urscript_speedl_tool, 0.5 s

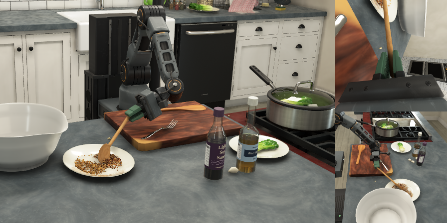R -97 632 1737, -78 41 -47, -40 -91 -12, 11. Camera 1638, 2 33 94, 100 -5 0

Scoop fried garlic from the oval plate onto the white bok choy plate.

speedl(in_tool([0.041, -0.024, -0.032, 0.23, 0.00, 0.26]), a=5)
rq_move(255)
